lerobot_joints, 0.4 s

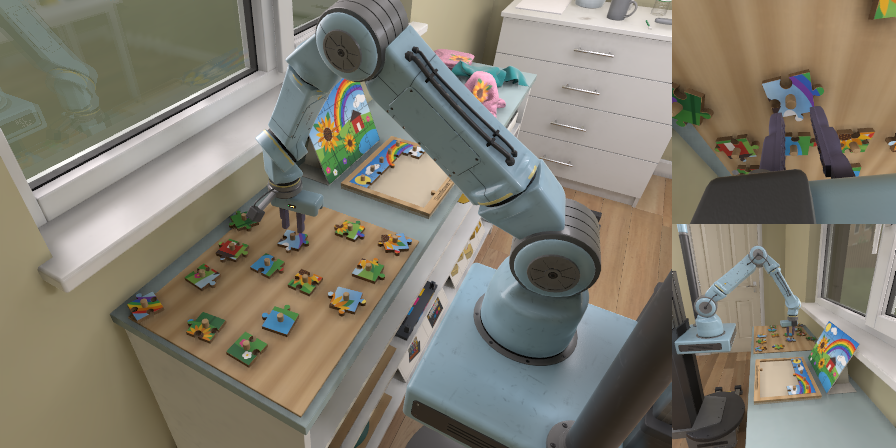R joints -9 45 -16 106 12 38 51, 565 -23 858, 0 -1 -100, -99 -14 0, 25. Torso joints 530. Base. Camera 72 604 1504, 40 -67 -63, -86 -51 0
{"j1.pos": -9.2, "j2.pos": 44.6, "j3.pos": -16.5, "j4.pos": 105.9, "j5.pos": 11.6, "j6.pos": 37.5, "j7.pos": 51.3, "grip.pos": 34, "t1.pos": 529.7, "forward.pos": 0.0, "left.pos": 0.0, "turn_left.pos": 0.0}

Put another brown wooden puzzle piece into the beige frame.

{"j1.pos": -8.9, "j2.pos": 45.1, "j3.pos": -16.2, "j4.pos": 105.9, "j5.pos": 12.0, "j6.pos": 37.0, "j7.pos": 51.2, "grip.pos": 34, "t1.pos": 529.7, "forward.pos": 0.0, "left.pos": -0.1, "turn_left.pos": 0.0}
